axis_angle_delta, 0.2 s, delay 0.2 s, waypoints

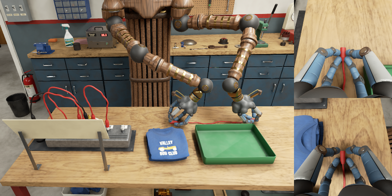R 641 156 29, -2 -59 -81, -69 60 -42, 36, tips 0 -26 179, 26 0 179, 0 30 179, -29 0 179. L 642 620 29, -1 59 -81, 70 58 41, 18, tips 0 25 178, 25 0 179, 7 -12 175, -12 7 175. Base. Camera 1666 50 787, -86 -4 -51, -3 100 -3

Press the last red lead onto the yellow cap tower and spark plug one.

right position: 0.0 -0.1 0.0; rotation: 0.10 -0.02 0.99 0.7; gripper: 1.7; thumb: 0.0 0.0 0.0; index: 0.1 0.0 0.0; middle: 0.0 -2.1 -0.6; ring: 2.1 0.0 -0.7
left position: 0.0 0.0 0.0; rotation: -0.48 0.06 -0.88 0.6; gripper: 0.4; thumb: 0.0 0.0 0.0; index: 0.0 0.0 0.0; middle: -0.9 1.5 -0.9; ring: 1.5 -0.9 -0.9
base: 0.0 0.0 0.0
